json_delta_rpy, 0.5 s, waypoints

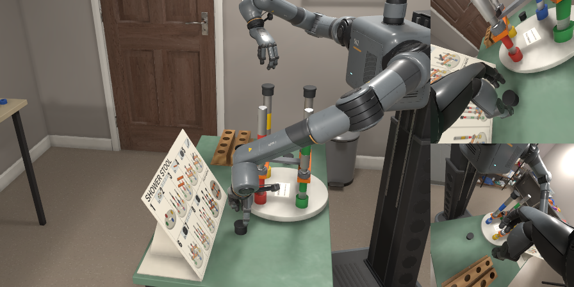R 371 -304 396, 1 0 -100, -29 96 0, 49, tips 16 14 123, 27 79 124, 6 80 125, -13 40 66. L 566 195 73, 0 1 -100, -2 100 1, 58, tips 16 -9 124, 27 -84 125, 6 -84 124, -13 -41 67. Base. Camera 800 1314 916, -12 -88 -46, -99 15 -3

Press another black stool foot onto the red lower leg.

{"right": {"position": {"x": 28.1, "y": -91.1, "z": -43.8}, "rotation": {"roll": -0.2, "pitch": 0.0, "yaw": -16.3}, "thumb": {"thumb_x": -0.1, "thumb_y": -0.4, "thumb_z": 0.0}, "index": {"index_x": 0.3, "index_y": 0.8, "index_z": 0.5}, "middle": {"middle_x": 0.0, "middle_y": 0.1, "middle_z": 0.0}, "ring": {"ring_x": -0.2, "ring_y": 0.0, "ring_z": -0.3}}, "left": {"position": {"x": 1.3, "y": -2.6, "z": -6.6}, "rotation": {"roll": -0.1, "pitch": -0.3, "yaw": 0.0}, "thumb": {"thumb_x": 0.1, "thumb_y": 0.3, "thumb_z": 0.0}, "index": {"index_x": -0.5, "index_y": -0.2, "index_z": 0.0}, "middle": {"middle_x": 0.0, "middle_y": -0.2, "middle_z": 0.0}, "ring": {"ring_x": -0.3, "ring_y": 0.2, "ring_z": -0.3}}}
